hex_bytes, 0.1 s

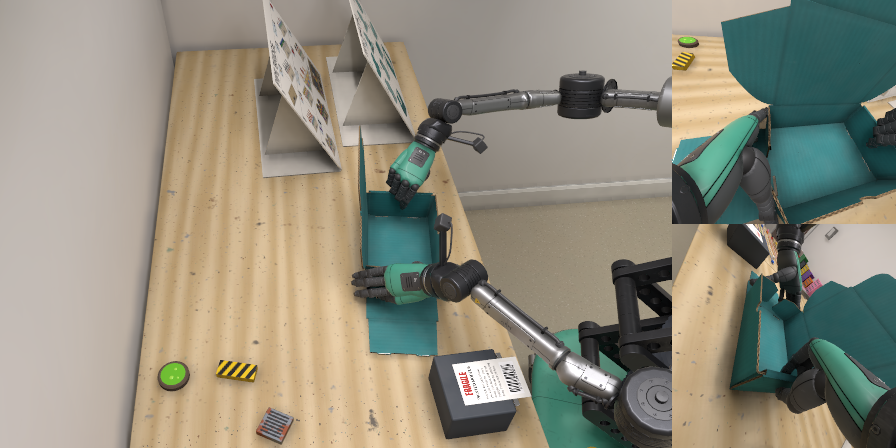R 165 956 958, -26 96 -7, -43 -17 -89, 0, tips 10 33 123, 18 49 122, 6 46 60, -11 43 56, -22 41 51. L 153 957 774, 15 70 70, 97 -22 2, 96, tips -24 20 108, 18 -142 98, 4 -148 107, -18 -145 97, -28 -103 103. Base. Camera 1001, 1 73 68, 100 -2 0

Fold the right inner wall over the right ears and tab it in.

8037F980874A7F1802FFF7FF7E681A7F281A81A8008008008008008008008008008008008008008008000007FA80E7F38147F07F48008008008008008008027F27F9800800800
